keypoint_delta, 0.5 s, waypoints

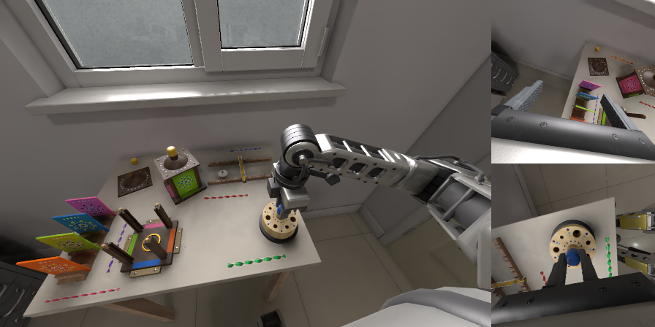R 97 385 237, 0 100 0, 15 0 -99, 25. L -495 217 151, -17 77 62, 96 0 27, 110. Base. Camera 473, 0 68 73, 100 0 0

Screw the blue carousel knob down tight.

R500500500498500515502500485 L500500500 B500500500
